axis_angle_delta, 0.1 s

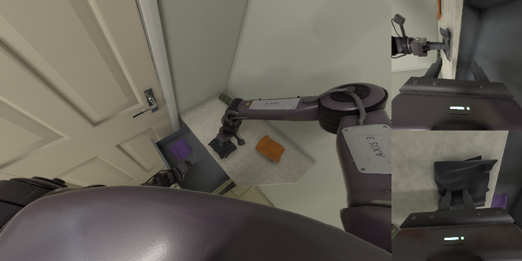R 491 -96 815, 0 0 -100, -71 71 0, 28. L 351 37 819, 66 -66 -34, -24 24 -94, 70. Base. Head 9 57. Camera 123 12 1486, 53 8 -84, 15 -99 0

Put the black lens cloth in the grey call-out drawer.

right position: -0.2 0.1 -0.2; rotation: -0.32 0.92 0.22 0.1; gripper: 2.8
left position: 0.0 0.0 0.0
base: 0.0 0.0 0.0
